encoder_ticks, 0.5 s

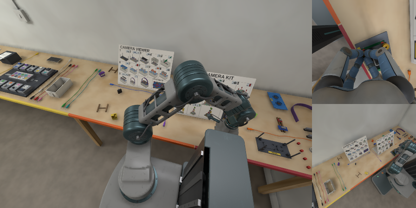R joints 75 85 34 98 0 48 -1, -280 -306 69, 0 0 -100, -92 -38 0, 9, tips 0 -15 157, 14 0 157, 0 13 157, -14 0 157. Torso joints 584. Base. Head -74 50. Camera -39 89 752, 17 -62 -77, -96 -27 0
2896,3011,2430,3167,2047,2596,2031,9,0,-15,157,14,0,157,0,13,157,-14,0,157,584,0,0,2048,1201,2621

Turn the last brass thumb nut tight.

2892,3017,2438,3159,2045,2598,2821,10,0,-14,157,13,0,157,0,16,158,-14,0,157,584,0,0,2048,1202,2621
